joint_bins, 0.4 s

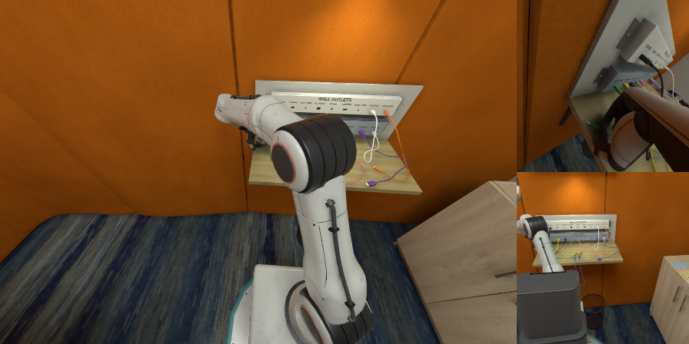R joints -31 26 86 -66 84 81, 667 193 877, 6 -1 -100, 52 -85 4, 0, tips 24 55 154, 26 76 156, 9 61 96, -14 58 86, -30 57 77. Torso joints 353. Base. Camera 20 163 1418, 67 4 -74, 7 -100 0

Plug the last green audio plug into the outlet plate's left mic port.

128 126 127 128 131 125 0 128 128 128 128 128 128 128 128 129 127 129 128 128 128 129 128 128 128 128
